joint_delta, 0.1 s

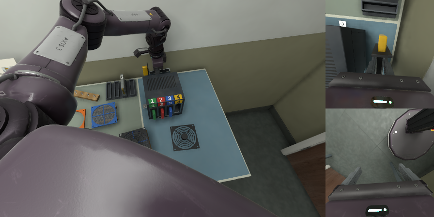R joints -57 -10 44 119 -57 -53 17, 64 -367 770, 0 0 -100, 0 100 0, 110. L joints 87 32 -117 51 -65 15 62, 601 332 890, 0 0 -100, 78 63 0, 21. Torso joints 808. Base. Head 29 60. Camera 112 33 1502, 44 24 -87, 48 -88 0

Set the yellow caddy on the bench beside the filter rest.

R500500500501500500500500 L563567525611442473519479 B500500500
